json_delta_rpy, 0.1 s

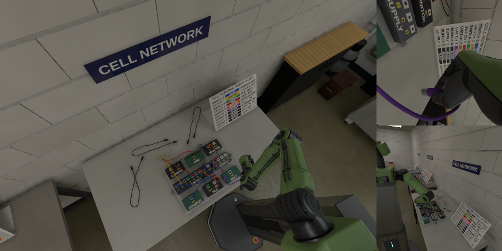R -72 -397 1026, -80 -3 -60, 13 -98 -13, 1, tips 14 34 124, 16 55 125, 7 45 63, -10 43 56. Base. Camera 414 -312 2116, -19 -38 -91, -92 40 2

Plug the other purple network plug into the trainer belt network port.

{"arm": {"grip": 0.00}, "base": {"forward": -4.9, "left": -0.1, "turn_left": 3.2}}
